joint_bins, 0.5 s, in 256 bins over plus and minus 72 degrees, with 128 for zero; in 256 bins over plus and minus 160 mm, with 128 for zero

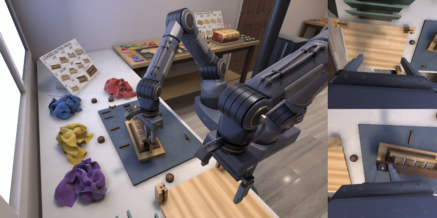R joints -23 48 -1 85 -21 57 27, 503 -35 932, -1 0 -100, 14 -99 0, 33. L joints -1 19 -7 87 -18 73 0, 471 310 1064, 0 0 -100, 0 -100 0, 110. Torso joints 529. Base. Camera 743 493 1486, -40 -71 -58, -88 48 2

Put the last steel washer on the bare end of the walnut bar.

129 119 128 132 129 133 126 76 128 128 128 128 128 128 128 255 128 128 128 128
